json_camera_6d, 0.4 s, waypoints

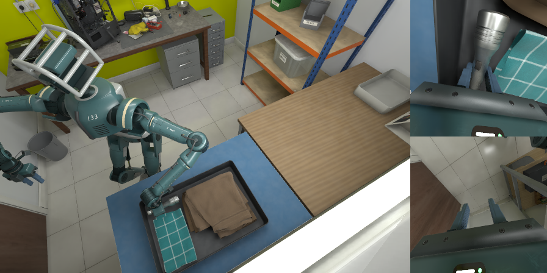R -856 230 968, 9 67 74, 98 -20 6, 44. L -226 358 970, 1 51 86, 44 77 -47, 29. Base. Camera 1021, -4 -54 -84
{"right": {"position": [-0.856, 0.230, 0.968], "rotation": [-0.189, -0.719, 0.669, 0.978, -0.200, 0.061], "gripper": 0.044}, "left": {"position": [-0.226, 0.358, 0.970], "rotation": [0.898, -0.384, 0.214, 0.439, 0.768, -0.465], "gripper": 0.029}, "base": [0.000, 0.000, 0.000]}

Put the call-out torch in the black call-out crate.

{"right": {"position": [-0.856, 0.230, 0.968], "rotation": [-0.189, -0.719, 0.669, 0.978, -0.200, 0.061], "gripper": 0.044}, "left": {"position": [-0.226, 0.358, 0.971], "rotation": [0.898, -0.384, 0.214, 0.439, 0.768, -0.466], "gripper": 0.041}, "base": [0.000, 0.000, 0.000]}
